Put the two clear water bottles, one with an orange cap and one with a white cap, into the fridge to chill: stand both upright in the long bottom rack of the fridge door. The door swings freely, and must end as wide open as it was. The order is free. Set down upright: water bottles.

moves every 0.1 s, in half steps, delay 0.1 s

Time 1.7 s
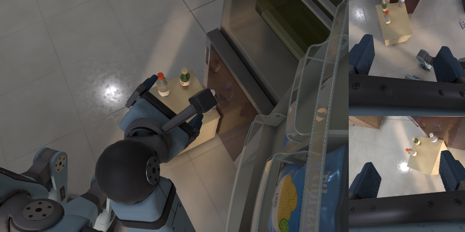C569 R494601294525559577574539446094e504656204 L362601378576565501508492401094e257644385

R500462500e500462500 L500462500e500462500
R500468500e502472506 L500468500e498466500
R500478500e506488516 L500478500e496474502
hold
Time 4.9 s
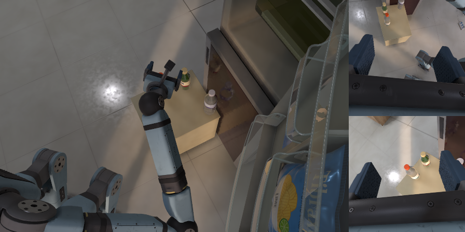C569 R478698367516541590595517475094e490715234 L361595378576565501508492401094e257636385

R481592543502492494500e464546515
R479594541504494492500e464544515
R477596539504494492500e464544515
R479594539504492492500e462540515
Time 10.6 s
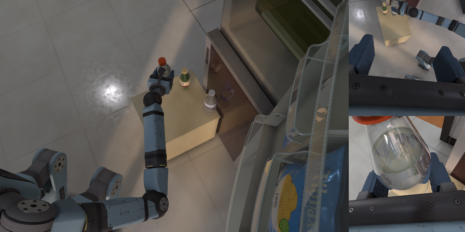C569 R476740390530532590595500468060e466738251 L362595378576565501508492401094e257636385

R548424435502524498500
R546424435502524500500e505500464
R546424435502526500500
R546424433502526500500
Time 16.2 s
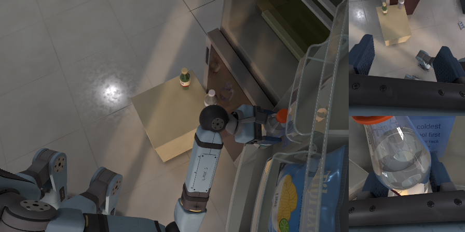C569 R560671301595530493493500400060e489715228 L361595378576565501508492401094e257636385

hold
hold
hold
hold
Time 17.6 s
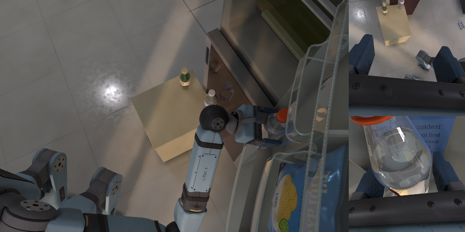C569 R560670301595530493493500400074e489715228 L362595378576565501508492401094e257636385

R450500503
R436498504500498500519
R420500510500490500500
R408506515500480500500e478526489
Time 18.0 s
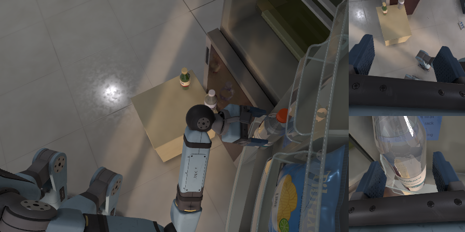C569 R547671302595530495495500400078e487718226 L362595378576565501508492401094e257636385

R413528530500476500500e470534491
R429552544500476500500e468534491
R454574557500478502500e468532493
R474584561500482502500e470532499
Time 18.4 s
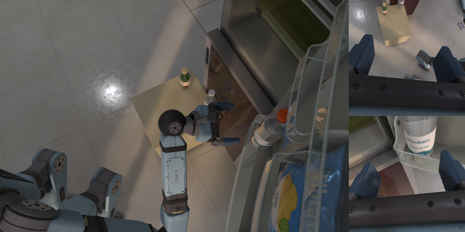C569 R529679310595530512513500401093e480725224 L361595378576565501508492401094e257636385

R482588562500486500500e472530503
R484590562500486500500e474526503
R484588562500486500500e476524505
R484588560500486500500e476524509
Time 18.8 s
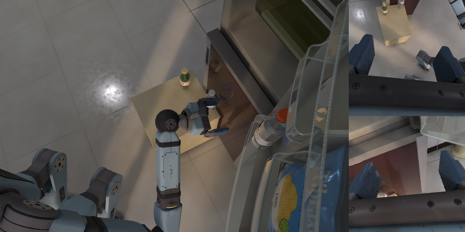C569 R525698324593531522524500403093e474731226 L361595378576565501508492401094e257636385

R484588562500486500500e476522511
R484588562500486500500e476520515
R484588562500484500500e478520517
R484588560500484502500e479520519
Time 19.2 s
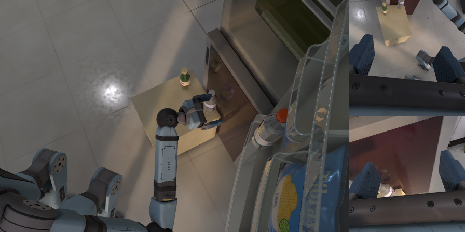C569 R522718338590530532534500406093e469736229 L361595378576565501508492401094e257636385

R484588562500486502500
R484588562500486500500
R482588562500486500500
R484588560500486500500
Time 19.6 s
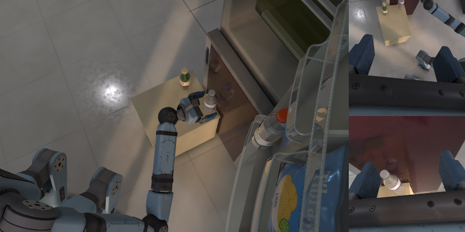C569 R518741353585531542545500411093e464740236 L361595378576565501508492401094e257636385

R484586560500486500500
R484586560500486502500e475514539
R486578554500486502500e475512539
R487568546500488500500e481508535
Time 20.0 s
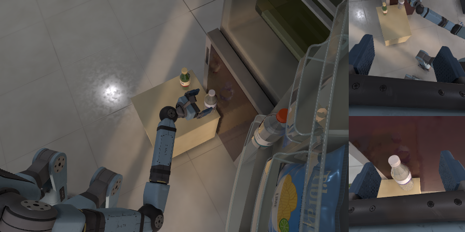C569 R514759366580531551554500416093e459743244 L362595378576565501508492401094e257636385

R491550534500492500500
R495532522500494500500
R498514512
hold
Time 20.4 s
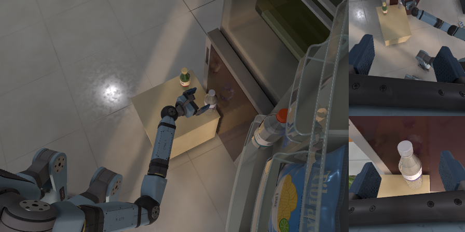C569 R513767372578531555558500418093e457744249 L362595378576565501508492401094e257636385

hold
hold
hold
R506516504
R514534508
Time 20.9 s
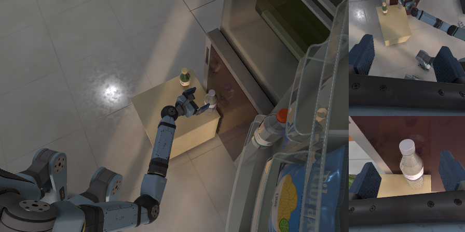C569 R513768372578531555558500418093e457744250 L361595378576565501508492401094e257636385

R522554515
R527570519
R531582523
R533588525
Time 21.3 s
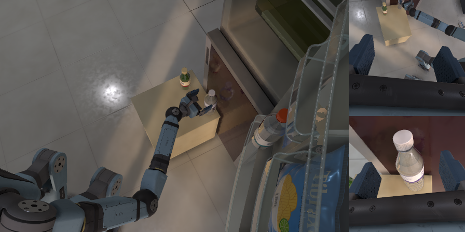C569 R518781375578531555558500418093e454743259 L361595378576565501508492401094e257636385

R535580525
R533564525
R527542521
R520526515
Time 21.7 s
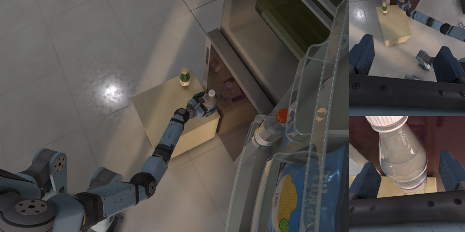C569 R526797381578531555558500418093e454738275 L362595378576565501508492401094e257636385

R512512506
hold
R500500500
R500500500500500500460
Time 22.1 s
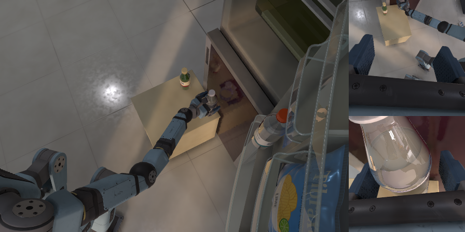C569 R528799382578531555558500418093e454736278 L361595378576565501508492401094e257636385

R500500500500500500460
R500500500500500500460
R500500500500500500460
R500500500500500500490
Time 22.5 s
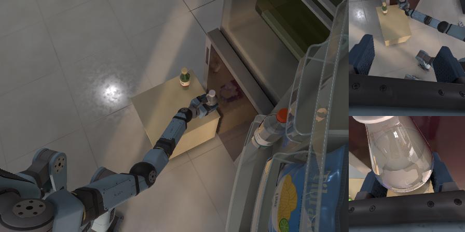C569 R528799382578531555558500418061e454736279 L361595378576565501508492401094e257636385

R500500500500500500490
R500500500500500500490
R500500500500500500490
hold
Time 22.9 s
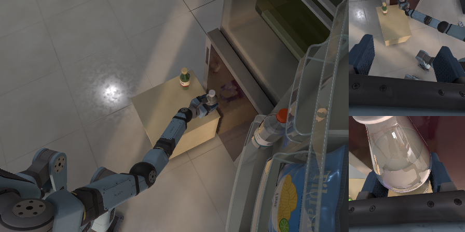C569 R528799382578531555558500418061e454736279 L361595378576565501508492401094e257636385

hold
hold
hold
hold
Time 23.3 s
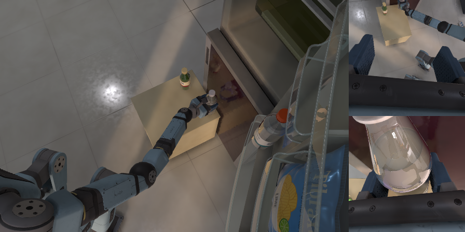C569 R528799382578531555558500418061e454736279 L361595378576565501508492401094e257636385

R498486498
R494466496
R490438496
R488418494
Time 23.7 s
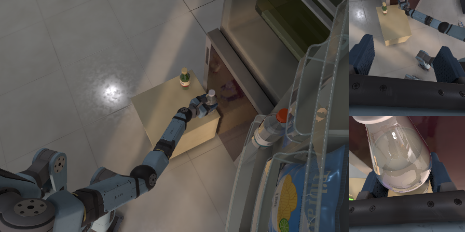C569 R527795382578531555558500418061e454739272 L362595378576565501508492401094e257636385

R486406492
R482398491
R482392493
R484392494
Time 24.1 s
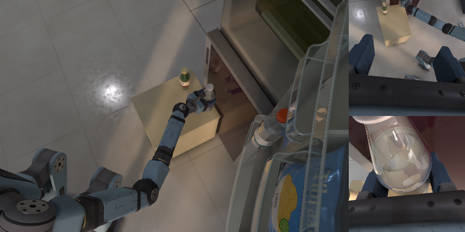C569 R523775380577532555558500418061e458741260 L362595378576565501508492401094e257636385

R484394488
R487396482500502500500e519494473
R489398474500504500500
R491398466502504498500
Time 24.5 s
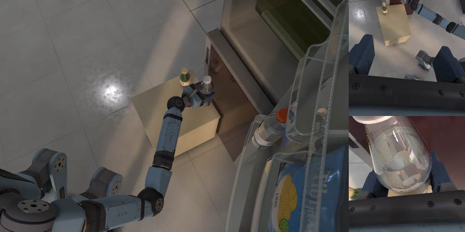C569 R520752376578533554557500418061e463739253 L362595378576565501508492401094e257636385

R493404454502504498500
R496408444502506498500
R500414438502508498500
R502418434502508498500e521488455
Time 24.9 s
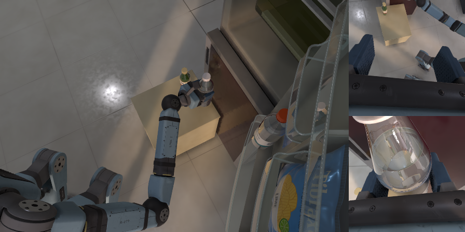C569 R518730363580532551554500416061e468736243 L362595378576565501508492401094e257636385

R502418430500508498500e519488455
R502418428500508498500
R502418430502508498500
R502420430502508498500
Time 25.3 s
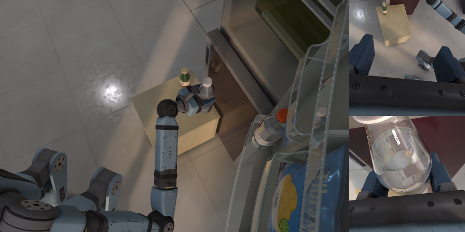C569 R518715350582532547550500413061e473733233 L362595378576565501508492401094e257636385

R502420428502508500500
R502418428500508500500e519478465
R502420430500508498500
R502420430502510498500
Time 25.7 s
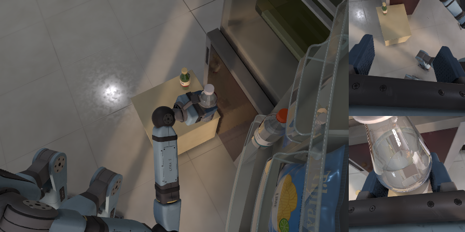C569 R518697334584532543546500411061e478727224 L362595378576565501508492401094e257636385

R502418428502510498500
R502418428500508498500e517476472
R502418428500508498500e513480478
R504420428502510500500
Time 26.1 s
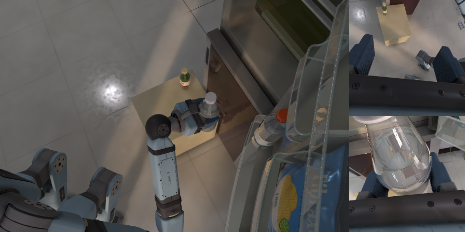C569 R517680318587532538541499409061e481722218 L362595378576565501508492401094e257636385

R508420428502512500500
R512420428502514498500
R522422431502520498500
R532426435500528498500e530468509
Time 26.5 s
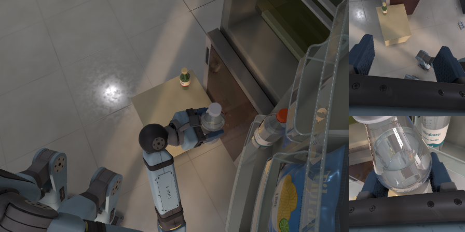C569 R520661300590531529531500405061e486716215 L362595378576565501508492401094e257636385

R537442449500530500500e530468511
R537460465502528500500
R531476479502520498500
R520486489502514498500
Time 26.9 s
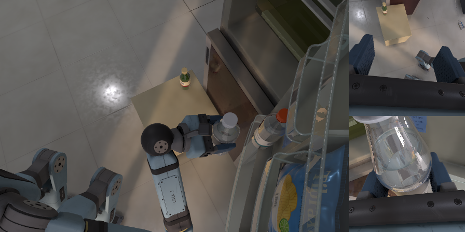C569 R527653292594531512512500401061e491709217 L362595378576565501508492401094e257636385

R510492494
R502494498500502500500
hold
hold
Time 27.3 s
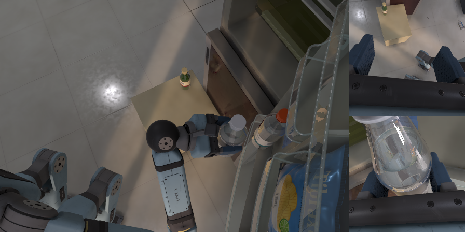C569 R529652291595531508509500400061e492708217 L362595378576565501508492401094e257636385

R514496494500504498500
R530494487500508498500
R547496481500510500500
R559496478500510500500
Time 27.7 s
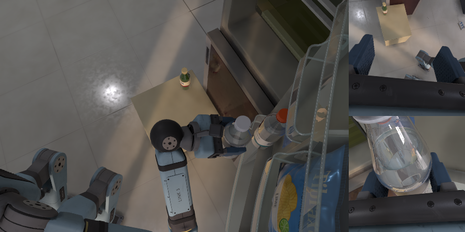C569 R534652290595531505505500400061e492708216 L362595378576565501508492401094e257636385

R563496476500512500500
R561498476500510498500
R553500481500506498500
R540504485e494510500
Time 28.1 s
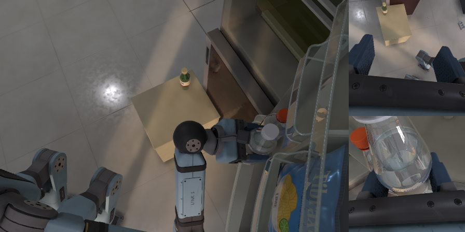C569 R548652284595531497497500400061e492707214 L362595378576565501508492401094e257636385

R524512489
R512522490
R502532490
R496542490
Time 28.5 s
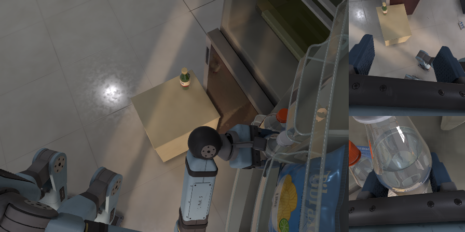C569 R553657282595531497497500400061e488712213 L362595378576565501508492401094e257636385

R494546488
R494544486
R494538490
R496528494
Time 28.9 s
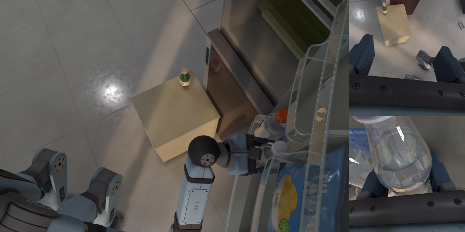C569 R552667279595531497497500400061e482719209 L362595378576565501508492401094e257636385

R498518498
R498512500
R498506500
R498504500
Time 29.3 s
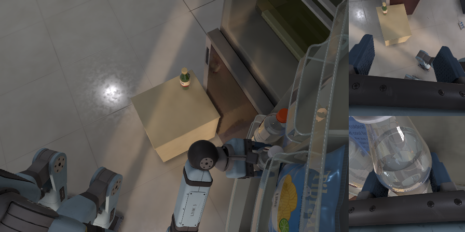C569 R552671279595530497497500400061e480720208 L361595378576565501508492401094e257636385

hold
hold
R500500500500500500500
hold
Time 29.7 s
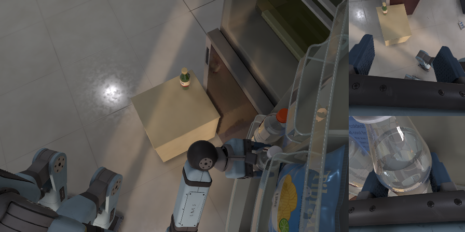C569 R552670279595530497497500400061e480720208 L361595378576565501508492401094e257636385

hold
hold
R500498500
hold
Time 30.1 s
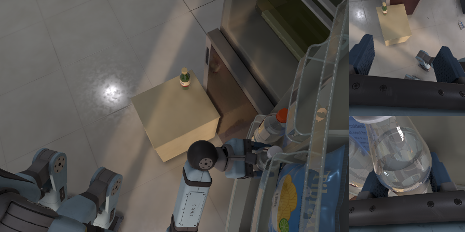C569 R552671279595530497497500400061e480720208 L361595378576565501508492401094e257636385

hold
hold
R498498500500500500500
hold
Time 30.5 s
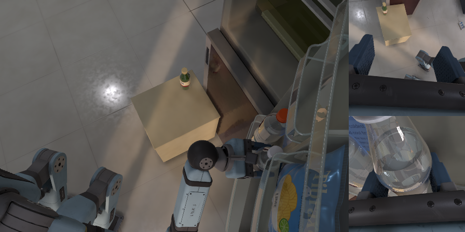C569 R552671279595530497497500400061e480720208 L362595378576565501508492401094e257636385

hold
R500498500
R500500500500500500514
hold
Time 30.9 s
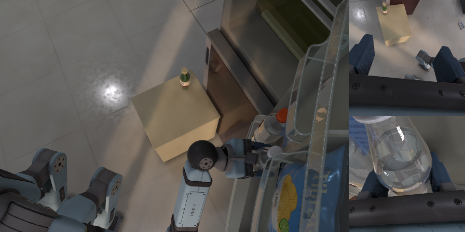C569 R552671279595530497497500400061e480720208 L362595378576565501508492401094e257636385

hold
hold
R498500500
R486502500
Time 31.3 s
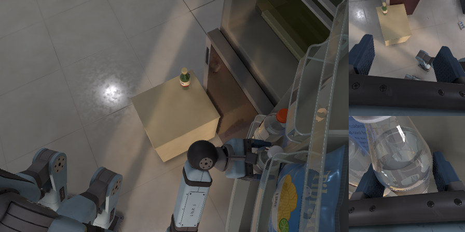C569 R552670279595530497497500400075e480720208 L362595378576565501508492401094e257636385

R470504501
R454502503500500502500
R442498502500500502519
R432496510500496500500
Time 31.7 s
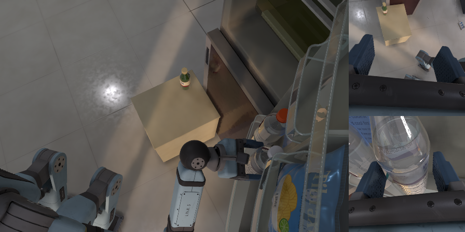C569 R544671279595531497497500400075e478722207 L362595378576565501508492401094e257636385

R423498520500492500500
R427498526500490500500e496508508
R435498526500488500500e498508512
R451500521500490500500
